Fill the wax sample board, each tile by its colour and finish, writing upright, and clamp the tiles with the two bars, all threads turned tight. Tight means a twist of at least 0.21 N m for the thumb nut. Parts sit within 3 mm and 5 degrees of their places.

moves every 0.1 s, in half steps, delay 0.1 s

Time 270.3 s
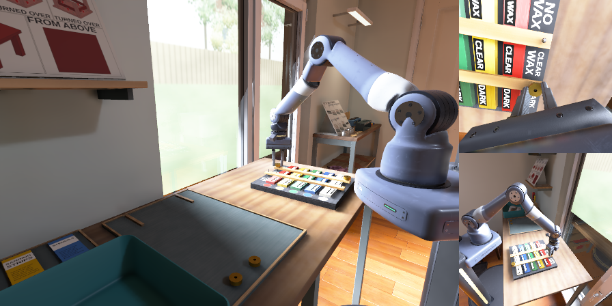C514 R557585526500600500405500531025e586467473

R501500497500614500500
R499500498500616500500
R499500498500616500500
R499500498500616500500
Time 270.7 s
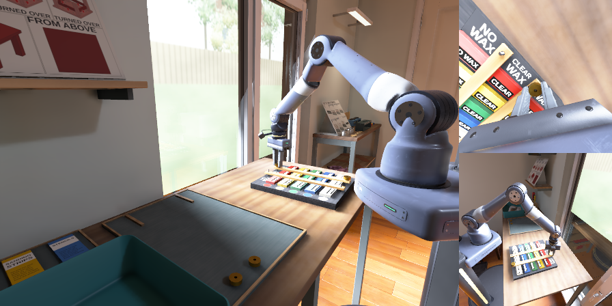C514 R557585526499600500462500593025e586467473

R499500498500616500500
R499500498500616500500
R499500498500616500500
R499500498500616500500
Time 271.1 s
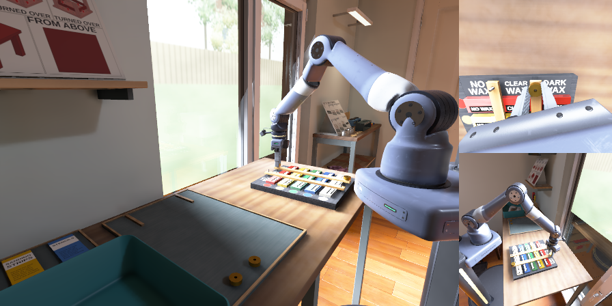C514 R557585526499600500548500588025e586467473

R499500498500614500500
R499500498500614500500
R499500498500618500500
R500500500500618500500
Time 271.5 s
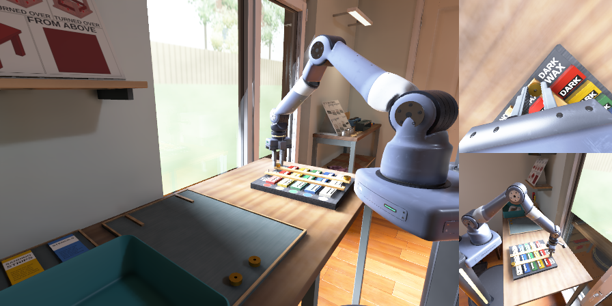C514 R557585526500600500598500520025e586467473

R500500500500616500500
R500500500500616500500
R499500498500616500500
R499500498500616500500
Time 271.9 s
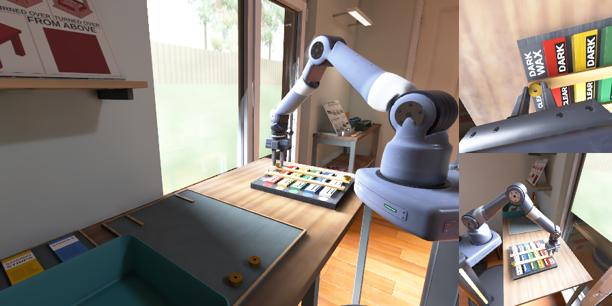C514 R557585526500600500570500429025e586467473

R501500497500616500500
R502500499500616500500
R502500499500616500500
R502500499500616500500
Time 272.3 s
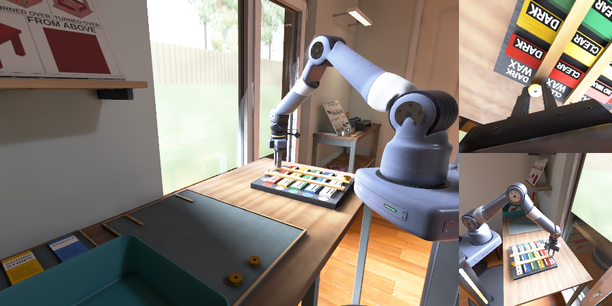C514 R557585526500600500501500400025e586467473

R501500497500612500500
R501500497500590500500
R501500497500566500510
R501500497500534500508
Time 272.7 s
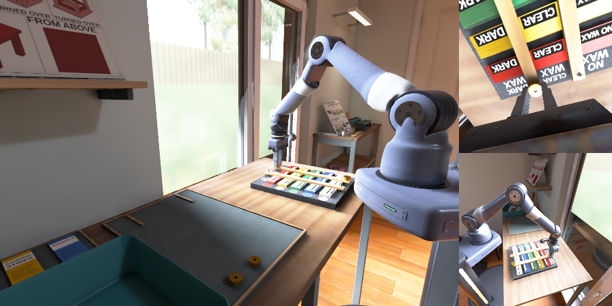C514 R557586526500600500433500426025e586467473

R500498500500512500500
R500498500
hold
hold
hold
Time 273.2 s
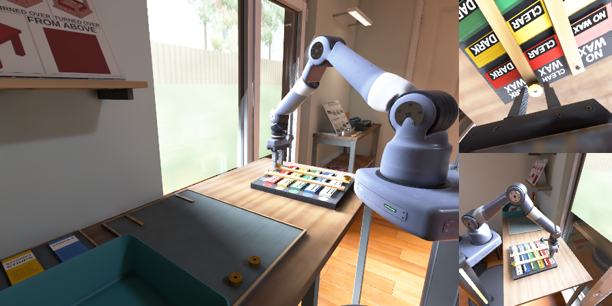C514 R557586526500600500425500434033e586467473

R502498499500450500500
R502498499500402500500
R502498499501386502500
R499498498501384502500
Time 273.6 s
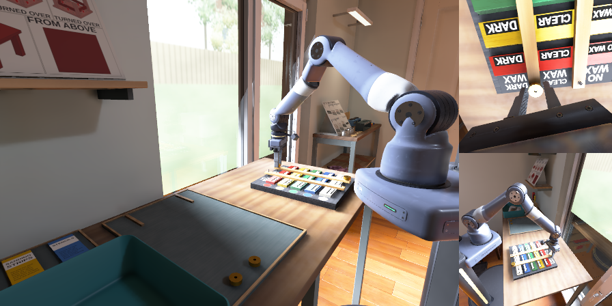C514 R557586526500600500473500404033e586467473

R499498498500382500500
R499498498500382500500
R502500499500384500500
R502498499500382500500
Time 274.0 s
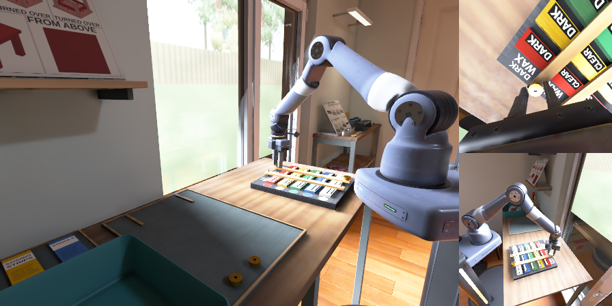C514 R556586526500600500548500412033e586467473

R502498499500382500500
R501498497500384500500
R501500497500384500500
R502500499500382500500
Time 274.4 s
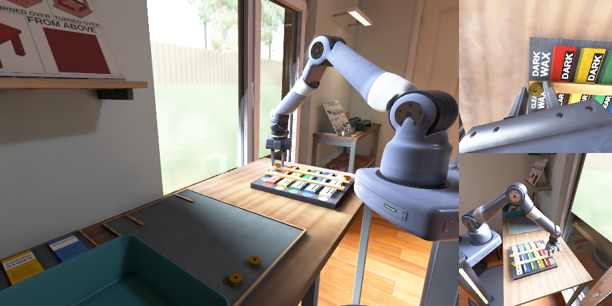C514 R557586526500600500598500481033e586467473

R502498499500384500500
R500498500500382500500
R499498498500384500500
R501500497500384500500
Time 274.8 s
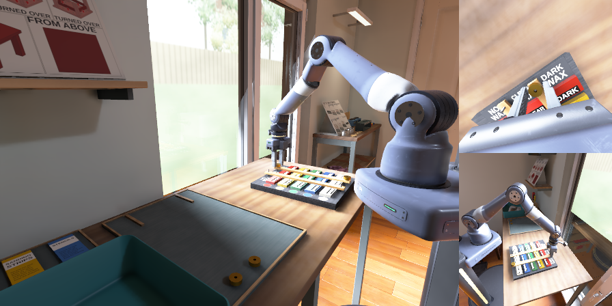C514 R557586526500600500577500564033e586467473

R501498497500384500500
R502498499500386500500
R500498500500384500500
R502500499500382500500
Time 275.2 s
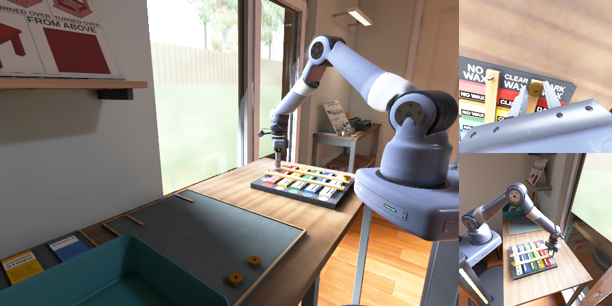C514 R557586526500600500500500600033e586467473

R501500497500382500500
R501498497500382500500
R500498500501386502500
R500498500501388502500
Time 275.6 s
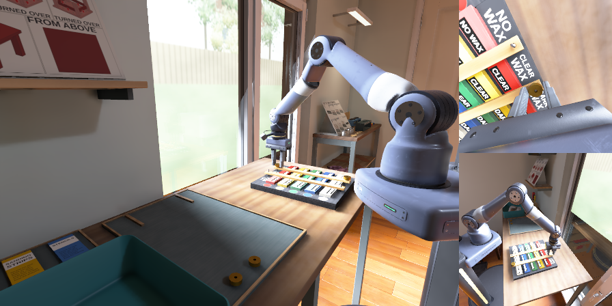C514 R557586526500600500423500564033e586467473

R502498499500406500500
R501498497500434500482
R501500497500464500500
hold
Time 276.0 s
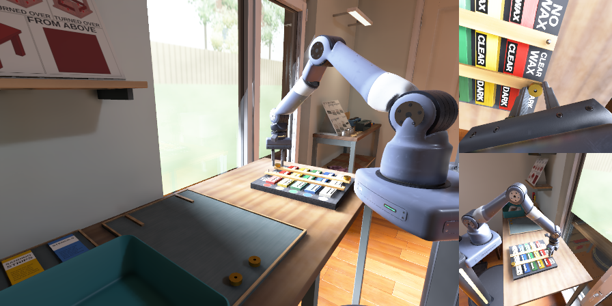C514 R557586526500600500400500508027e586467473

hold
hold
hold
R500500500500548500500
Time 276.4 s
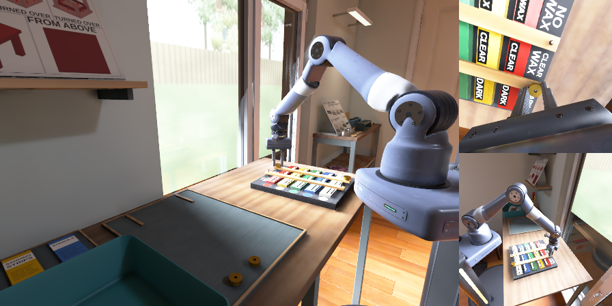C514 R557586526500600500400500506025e586467473

R500500500500596500500
R500500500502612499500
R502500499502616499500
R502500499500616500500
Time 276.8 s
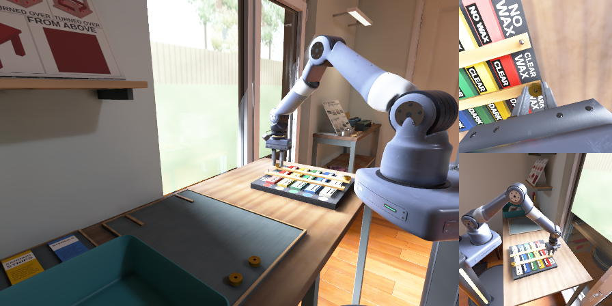C514 R556586526500600500433500574025e586467473

R502500499500618500500
R502500499500616500500
R502500499500614500500
R502500499500616500500
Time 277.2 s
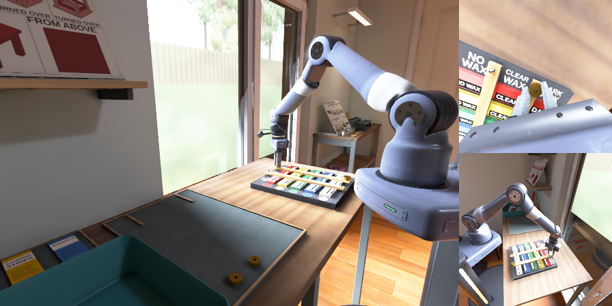C514 R556586526500600500514500599025e586467473

R502500499500616500500
R502500499500616500500
R501500497500616500500
R501500497500616500500
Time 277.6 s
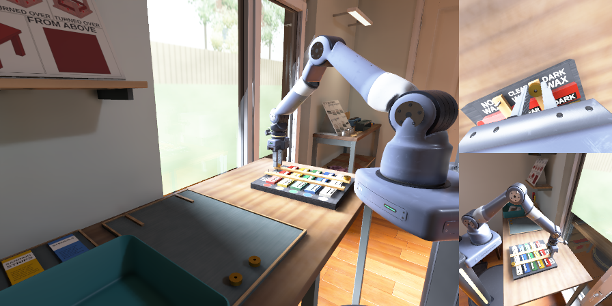C514 R557586526500600500585500553025e586467473

R501500497500616500500
R501500497500616500500
R501500497500610500500
R501500497500592500500
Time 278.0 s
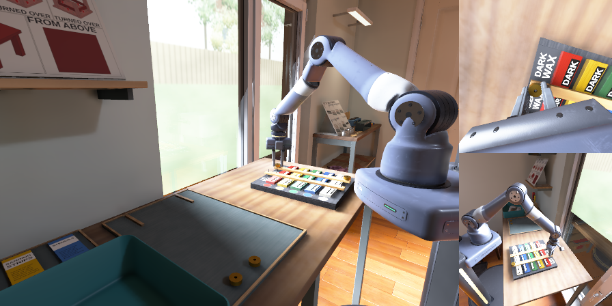C514 R557586526499600500598501479025e586467473

R501500497500564500500
R501500497500534500500
R501500497500512500500
hold
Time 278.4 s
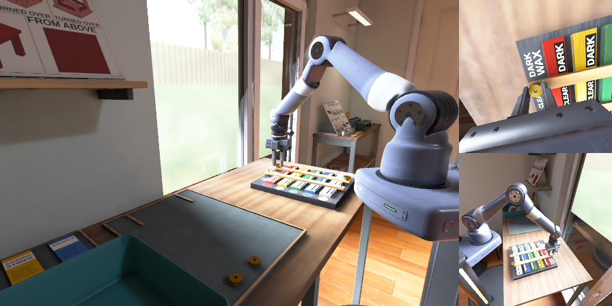C514 R557586526499600500582500443025e586467473

hold
R501498497500534500500
R501498497500562500500
R501498497500546500500
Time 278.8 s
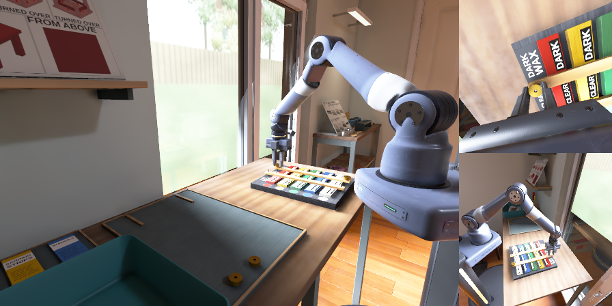C514 R557586526499600500571500430026e586467473

R499498498500516500500
hold
hold
R501498497500526500500
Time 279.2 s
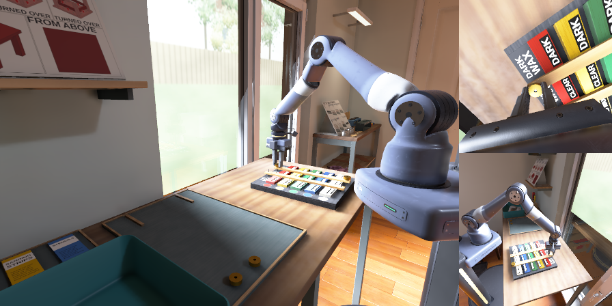C514 R557586526500600500562500421026e586467473

R501498497500548500500
R501498497500536500500
hold
hold
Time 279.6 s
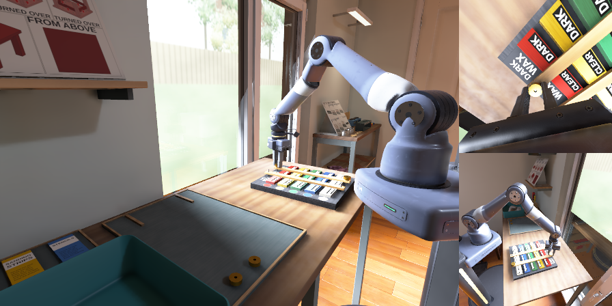C514 R557586526500600500543500410026e586467473

R502498499500502500510
R502498499500502500508
hold
hold
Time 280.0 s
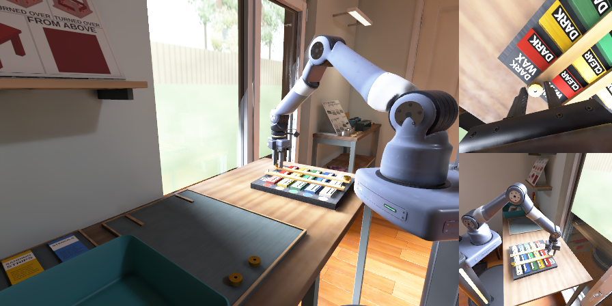C514 R557586526500600500542500409034e586467473

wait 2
R499492498
R501484497
R501472497500498500500
R505466497500494500500
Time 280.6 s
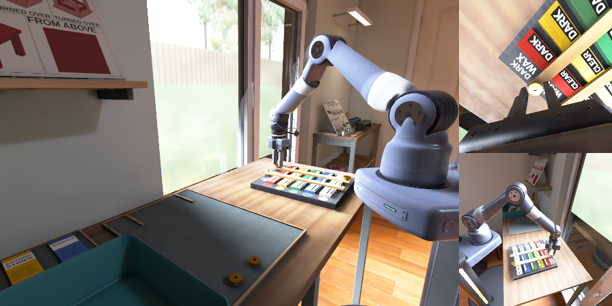C514 R557584526500600500542500409034e586466473

R512472490500480500500
R521484484500462500503
R531494475500440500500
R539498468500424500500
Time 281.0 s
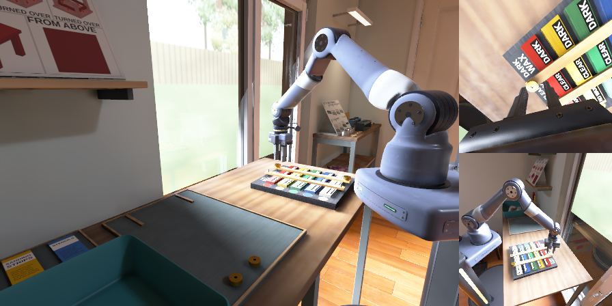C514 R559579524500600500556500417037e588461470

R545498463500414500500
R546498465500410500500
R548500464500406500500
R547500462499408498500
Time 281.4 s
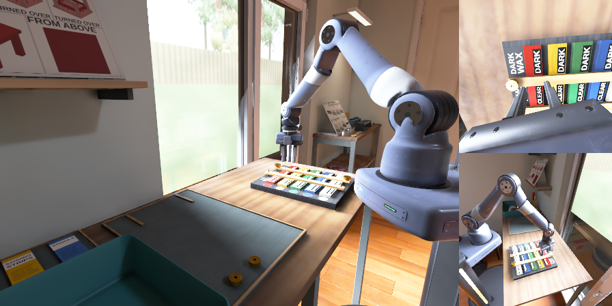C514 R568579517499600500594501466037e593455468

R547498462499408498500
R547498462500408500500
R547498462500406500500
R548498464499406498500
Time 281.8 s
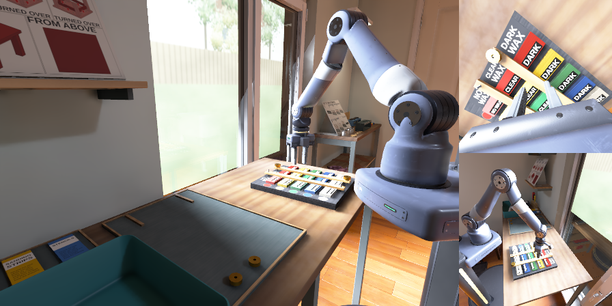C514 R579579509500600500594500535037e598450465

R547500462499406498500
R547500462500410500500
R547500462500408500500
R548498464500408500500
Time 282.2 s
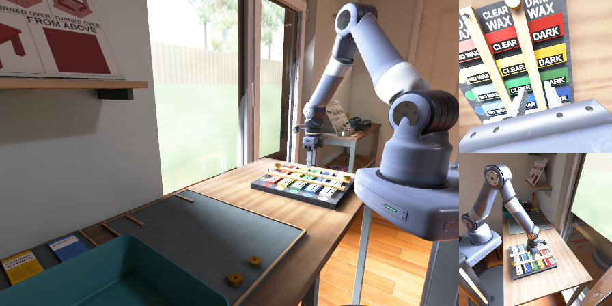C514 R589579501500600500549500587037e603446462

R547500462499406498500
R547500462499406498500
R545500463500408500500
R546498465500410500500
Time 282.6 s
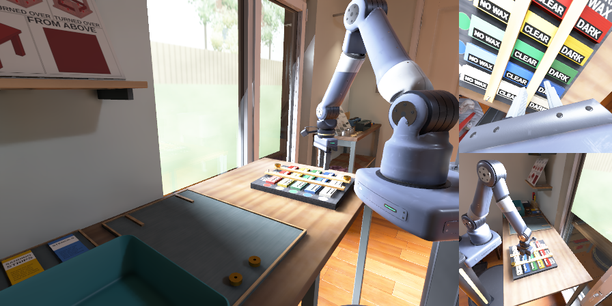C514 R600579493500600500481500598037e608443460

R546498465500410500500
R542500466500414500500
R539500468500422500500
R533500474499434498500
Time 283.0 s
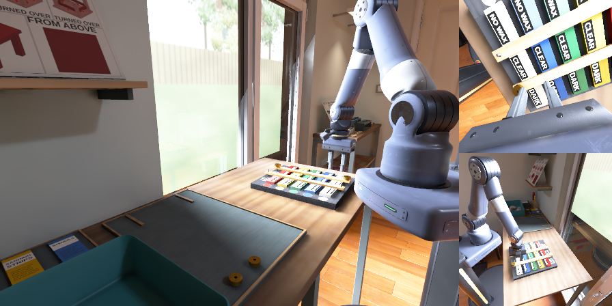C514 R610578486500600500424499565037e614440457

R526500478499444498500
R522498483500456500500
R516500487500468500500
R509502492500480500500
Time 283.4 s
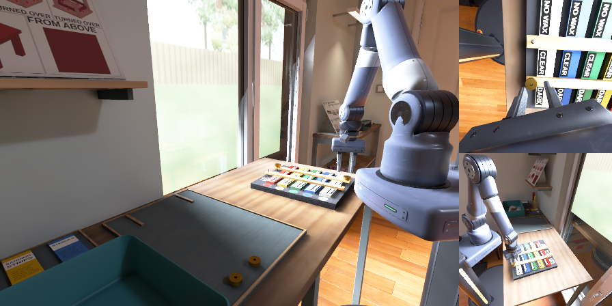C514 R616578481500600500404500527037e618439456

R506508494500488500500
R502510496
R499510498
R500506500
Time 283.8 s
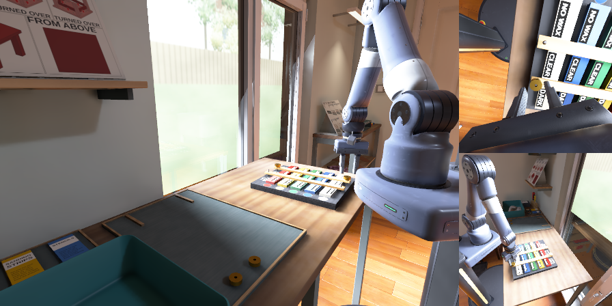C514 R617580480500600500401500517037e619440457

R500504500
hold
hold
hold
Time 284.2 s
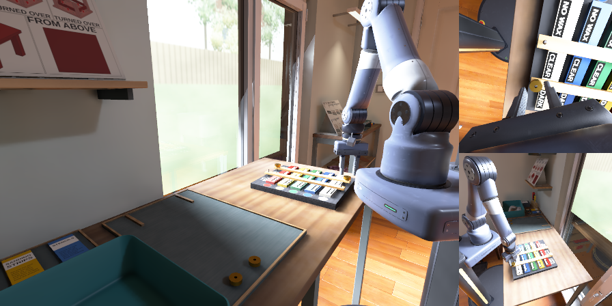C514 R617581480500600500401500517037e619440458

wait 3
R500506500
R500514500
R498516501
R497516499
R499512498
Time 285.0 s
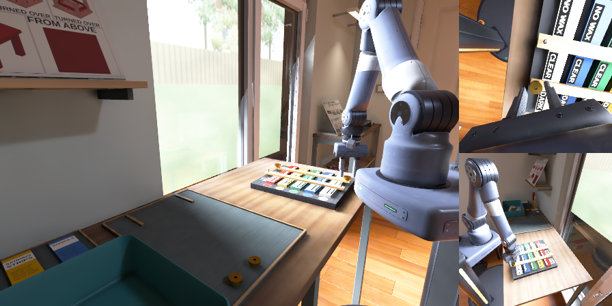C514 R617583480500600500401500517037e619442461

R500508500
hold
hold
R499500498500500500478
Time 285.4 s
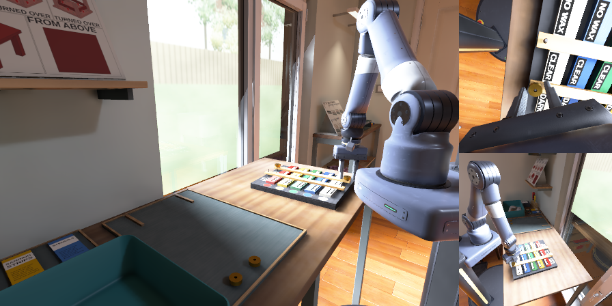C514 R617585480500600500401500517037e619444463

hold
hold
R500498500
hold
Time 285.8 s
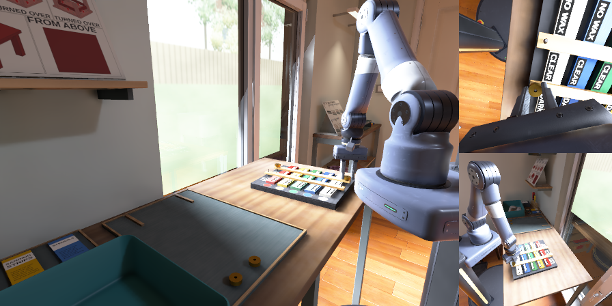C514 R617585480500600500401500517026e619444463

hold
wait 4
R498498501500544500500
R498498501500588500500
R498498501500602500500
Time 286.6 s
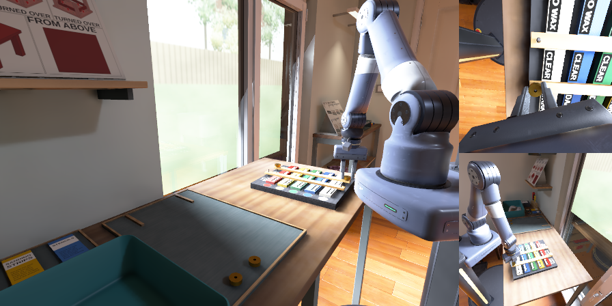C514 R617585480500600500407500538026e619444463

R500498500500606500500
R500498500500606500500
R500498500500606500500
R500498500500604500500
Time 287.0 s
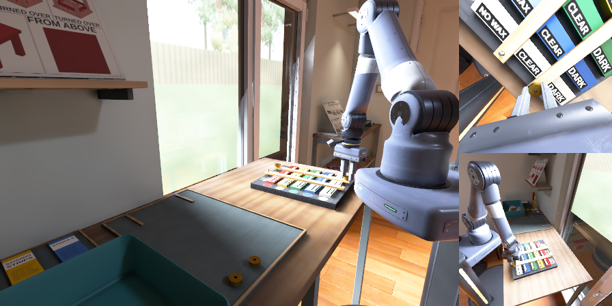C514 R617585480499600500461500592026e619444463

R500498500500606500500
R500498500500606500500
R500498500500604500500
R500498500500602500500
